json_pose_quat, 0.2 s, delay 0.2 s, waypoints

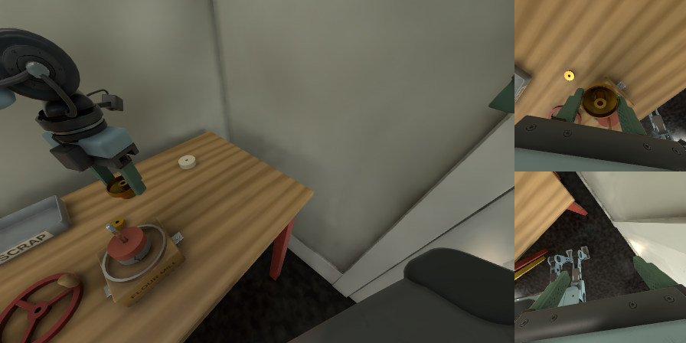R 299 -399 344, 0 0 -100, 0 -100 0, 110. L 536 136 156, -1 0 -100, -56 -83 0, 57. Base. Camera 223 -29 409, 69 -26 -68, -35 -93 0
{"right": {"position": [0.299, -0.399, 0.344], "rotation": [0.000, 1.000, 0.000, 0.000], "gripper": 0.110}, "left": {"position": [0.536, 0.136, 0.156], "rotation": [0.001, 0.956, -0.293, -0.004], "gripper": 0.057}, "base": [0.000, 0.000, 0.000]}

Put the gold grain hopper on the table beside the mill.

{"left": {"position": [0.587, 0.128, 0.076], "rotation": [-0.001, 0.958, -0.288, -0.003], "gripper": 0.042}}
